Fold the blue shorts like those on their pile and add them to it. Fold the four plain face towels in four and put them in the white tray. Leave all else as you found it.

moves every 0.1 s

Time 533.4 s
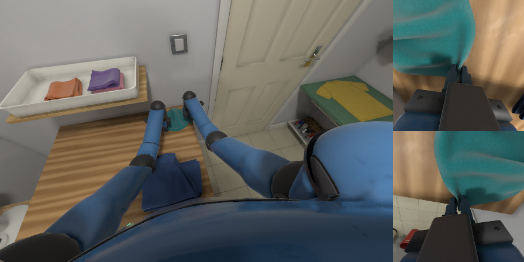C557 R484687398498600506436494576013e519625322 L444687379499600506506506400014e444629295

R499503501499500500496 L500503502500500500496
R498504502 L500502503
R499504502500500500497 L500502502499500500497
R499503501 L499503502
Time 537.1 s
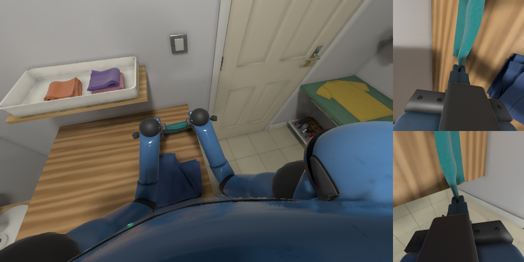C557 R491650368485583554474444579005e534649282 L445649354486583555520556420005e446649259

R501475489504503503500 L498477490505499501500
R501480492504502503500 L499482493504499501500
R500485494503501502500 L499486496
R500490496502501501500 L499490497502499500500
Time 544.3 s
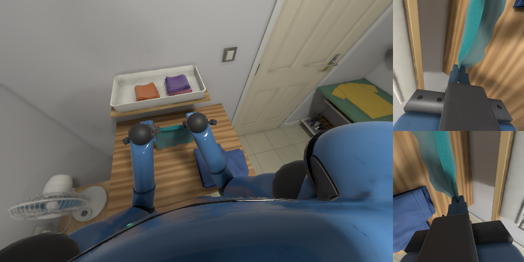C557 R488641358484580558478440577005e533650279 L441641345485580558521560423005e445650255

R489501486 L490501486
R488501484499500500500 L488501484499500500500
R487501483 L487501483
R485502484499500500500 L485502483499500500500
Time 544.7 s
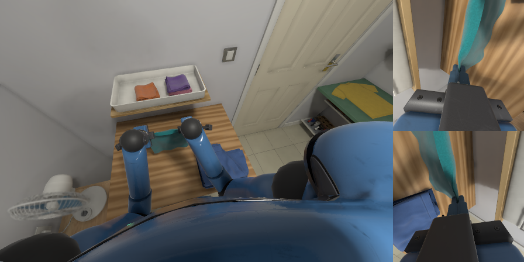C557 R482642351484580557478440577005e532650277 L435642338485581557521559422005e443651249

R484503484498501500500 L483502484
R482504484 L482504484498499500500
R480506484498500500500 L480506484497499500500
R479508484497500500500 L479508485497500500500
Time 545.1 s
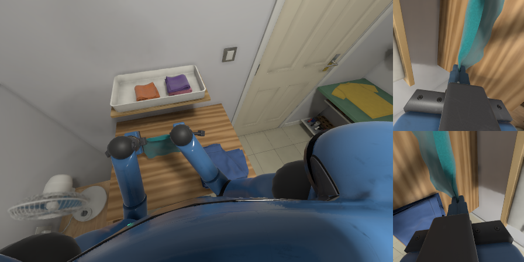C557 R474644344485582555478443579005e530650275 L427644331485582555522557420005e442652243

R479509485497500500500 L479509486498500500500
R481511486497500499500 L482511486498500499500
R486513487 L485513486498500499500
R492515487497500500500 L489515487497499500500
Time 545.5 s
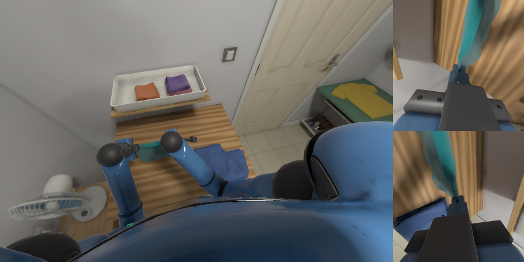C557 R467650337486584552478446581005e528650274 L420649325486584552522554419005e442652237

R498517487495499499500 L494517487496499500500
R501520488495500499500 L498520487495500499500
R502524489495500499500 L499523488494500498500
R501523493494500499500 L499522493494500499500
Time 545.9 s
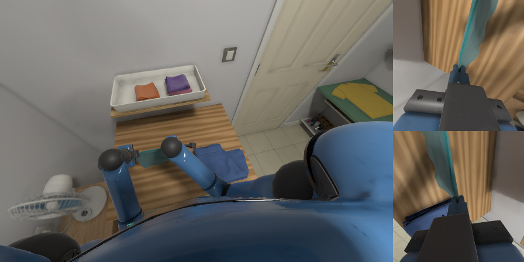C557 R467659333488588546477453585005e531651271 L418659320488588545523547415005e443653231

R500521500495500499500 L499521498495500499500
R498519507496500499500 L498519506496500499500
R497518513496500499500 L497518513496500499500
R496517517496500499500 L496517517496500499500
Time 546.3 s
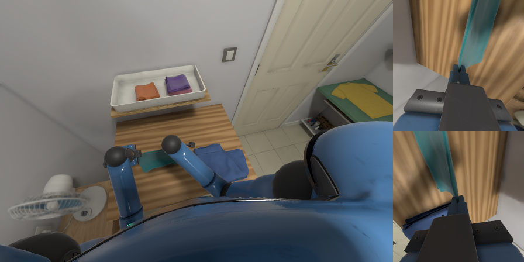C557 R466668336489591540476459588005e531651272 L417667323489591539524541412005e443653232

R495517519496500499500 L495517519496500499500
R495516520496500499500 L495517519496500499500
R495516519496500499500 L495516518497500499500
R496516517 L495516517497500499500
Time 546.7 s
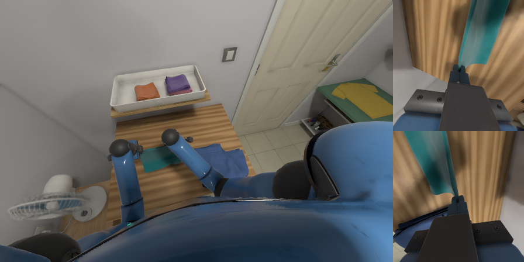C557 R464675345491594534475465590005e528649277 L415675331491593534524536410005e441652240

R496516516498500500500 L496516516
R496516516498500500500 L496515517498500500500
R496516516498500499500 L496516517498500500500
R496515517498500499500 L495516517498500499500
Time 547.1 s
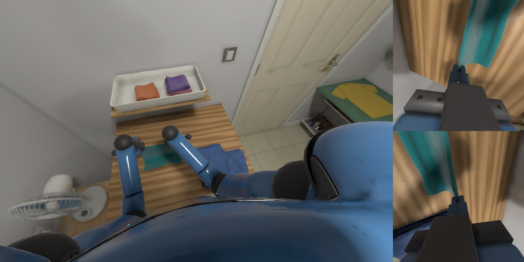C557 R462683352492595531475468591005e525648282 L413682339491595531525532409005e439652247

R496515517498500500500 L495515516498500499500
R496515517498500500500 L495515517498500500500
R496515516498500499500 L496515517498500500500
R496514516 L496514516
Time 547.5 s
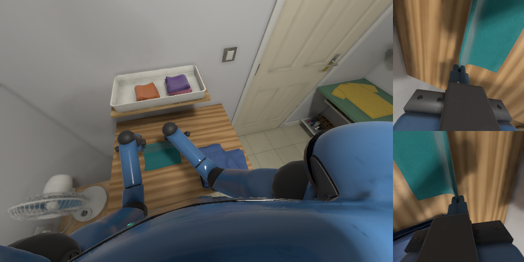C557 R460690360492596528475471592005e521645287 L411689346492596528525529408005e437650254

R496514516 L496514515
R497513514 L496512514
R497511513 L497511513
R497509511 L497510511
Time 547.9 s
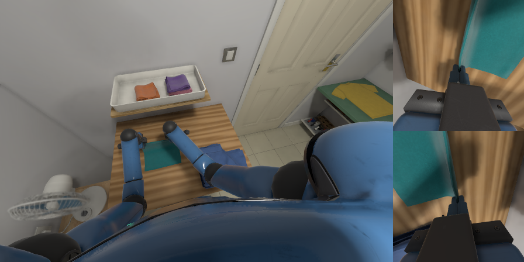C557 R458695366492596528475471592005e518643291 L409695353492596528525529408005e435648259

R497508510 L497509509
R498507508 L498507508
R499506507 L498506507
R499504506 L498504506
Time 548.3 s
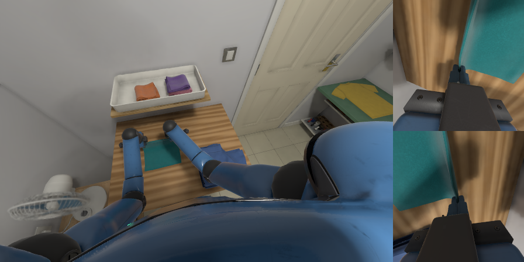C557 R457698370492596529475470592005e516641294 L408698356492596528525529408005e435647263

R499503504 L499503504
R500502502
L500500500
L500499500
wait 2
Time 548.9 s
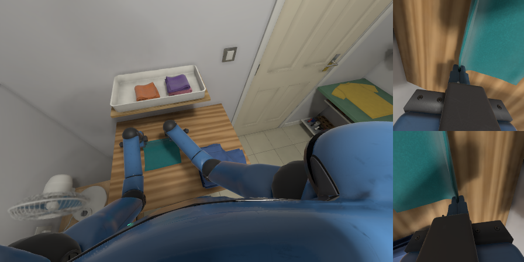C557 R457699370492595529475470592005e516640295 L408699357492596529525530408005e434647264

hold
hold
R499499500
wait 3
R501497497 L501497497
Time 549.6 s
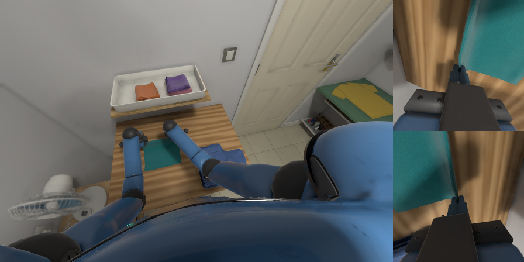C557 R456699370492595529475470592005e516640295 L408699357492596529525530408005e434647264

R501494493 L501494493
R502491488 L502491489
R503489485 L502489485
R503490482501500500500 L503490482501500500500
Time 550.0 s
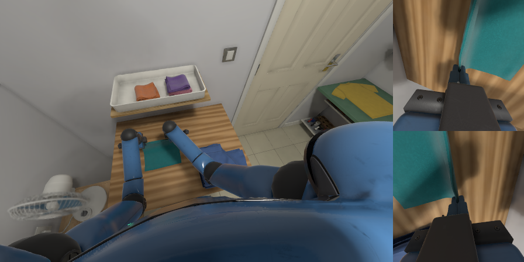C557 R457695366492595529475470592005e518643292 L409695353492595529525530408005e435648259

R504493480 L504492480
R505497479503500501500 L505496479503500501500
R505500479506500502500 L505501479506500502500
R506504479508500502500 L505505479507500502500
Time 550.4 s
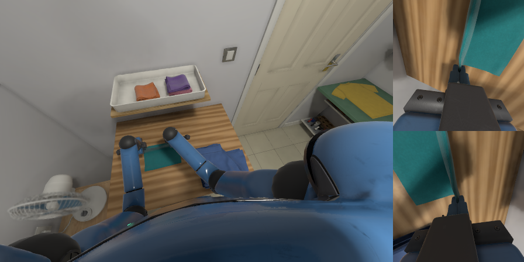C557 R459694357491594534475465590005e524647283 L411694344491594534524535410005e439651248

R506506480508500502500 L505506479508500502500
R505508480508500502500 L505507480508500502500
R505509481508500502500 L505508481508500502500
R505510482507500502500 L505510482508500502500
